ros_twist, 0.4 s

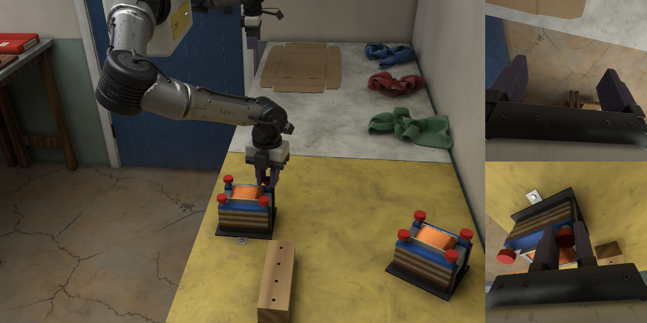R 389 -452 109, 0 0 -100, 96 -26 0, 23. L 263 365 179, 0 0 -100, 0 -100 0, 94. Base. Camera 488 -1437 793, -13 83 -54, 99 13 -4

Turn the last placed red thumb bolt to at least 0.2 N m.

right_twist: {linear: {x: 0.000, y: 0.000, z: 0.000}, angular: {x: 0.00, y: 0.00, z: -0.81}}
right_gripper: {position: 0.038}
left_twist: {linear: {x: 0.000, y: 0.000, z: 0.000}, angular: {x: 0.00, y: 0.00, z: 0.00}}
left_gripper: {position: 0.094}
cmd_vel: {linear: {x: 0.000, y: 0.000}, angular: {z: 0.000}}
